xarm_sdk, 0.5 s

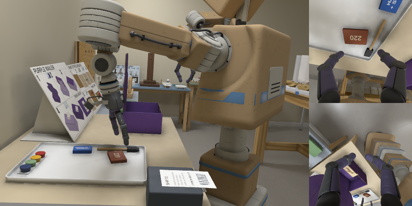R 370 -235 211, 0 0 -100, -100 -5 0, 23, tips 0 -20 146, 0 19 146. L 246 358 73, -14 -20 -97, 87 -49 -2, 86, tips 0 52 146, 0 -51 147. Base. Camera -312 954 346, 58 -79 -19, -80 -60 6
right.set_servo_cartesian([369.7, -234.7, 210.6, 180.0, 0.2, -87.0])
right.set_gripper_position(155)
right.move_thumb(0.0, -20.2, 146.3)
right.move_index(0.0, 19.4, 146.2)
left.set_servo_cartesian([245.7, 358.2, 73.3, -178.6, 14.3, 61.1])
left.set_gripper_position(583)
left.move_thumb(0.0, 52.0, 146.4)
left.move_index(0.0, -51.1, 146.8)
base.move(0.0, 0.0, 0.0)

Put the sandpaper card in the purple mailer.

right.set_servo_cartesian([369.9, -234.8, 210.5, 180.0, 0.2, -86.9])
right.set_gripper_position(157)
right.move_index(0.0, 19.8, 146.3)
left.set_servo_cartesian([244.7, 383.8, 66.1, -179.6, 14.1, 56.3])
left.set_gripper_position(587)
left.move_thumb(0.0, 52.2, 146.3)
left.move_index(0.0, -51.6, 146.7)
base.move(0.2, 0.0, 0.0)
